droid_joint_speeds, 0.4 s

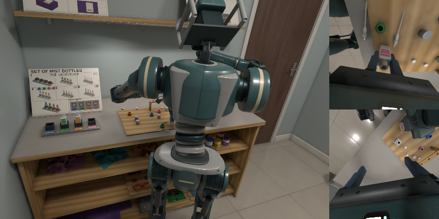R joints 92 14 -80 96 -87 100 -98, 417 3 256, 0 0 -100, 0 100 0, 110. L joints 41 43 -64 126 57 -95 -2, 328 127 62, 3 -11 -99, 96 27 0, 30. Torso joints 441. Base. Camera -767 36 663, 89 11 -44, 17 -98 8

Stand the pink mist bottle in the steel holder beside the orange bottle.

[0.00, 0.00, 0.00, 0.00, 0.00, 0.00, 0.00, 0.00, -0.08, 0.60, 0.41, 0.14, 0.35, 0.05, 0.30, 0.99, 0.000, 0.000, 0.000, 0.000]
